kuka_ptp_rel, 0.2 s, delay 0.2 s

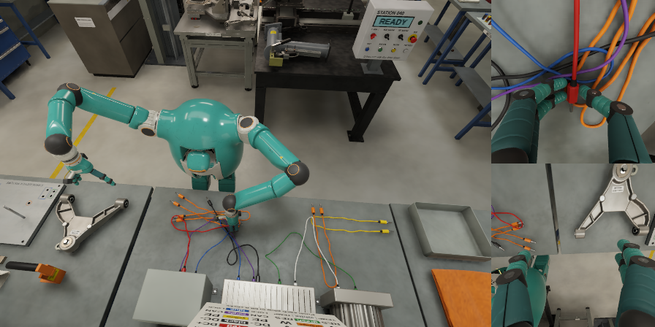R joints 5 126 21 107 -52 90 -63, 346 -380 1145, -1 -1 -100, 0 -100 1, 126, tips 0 -75 146, 12 74 147, -12 74 147. L joints 98 64 -104 124 -97 61 -84, 362 180 844, -1 -1 -100, -96 -27 1, 16, tips 0 17 145, 12 -17 146, -12 -17 146. Torso joints 472. Base. Camera 815 285 1972, -59 -5 -80, -8 100 0

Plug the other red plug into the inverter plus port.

L: PTP_REL {A1 0.22, A2 0.18, A3 0.13, A4 0.12, A5 0.30, A6 0.17, A7 -0.12}
L: GRIP(10.2)
L: SET_thumb({thumb_x 0.0, thumb_y -3.5, thumb_z -1.5})
L: SET_index({index_x 0.0, index_y 1.2, index_z -1.1})
L: SET_middle({middle_x 0.0, middle_y 2.7, middle_z -1.0})
